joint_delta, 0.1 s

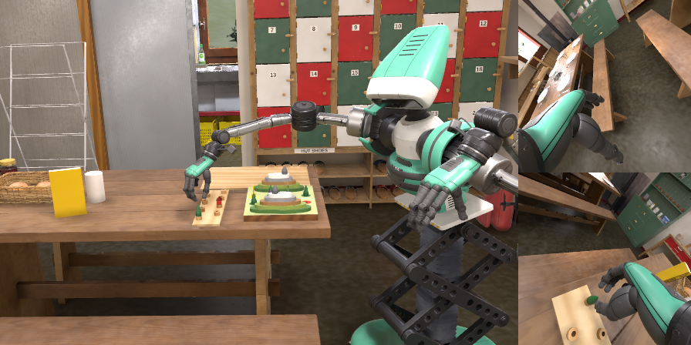R joints 114 43 -112 56 114 -43 -15, 735 -313 97, 3 3 -100, 94 35 4, 24, tips 15 27 125, 24 66 125, 6 66 125, -10 40 66, -22 39 59. L joints -27 71 85 105 88 -98 -4, 375 545 284, -1 0 -100, -100 0 1, 96, tips 15 12 123, 21 -106 124, 4 -106 125, -13 -107 122, -28 -104 102. Torso joints 152. Base. Camera 986 1407 693, -25 -92 -29, -96 27 -3

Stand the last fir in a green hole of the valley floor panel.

R486491504484499513492500t500500500m500500500r500500500l500500500 L500500500499500500500500 B500500500
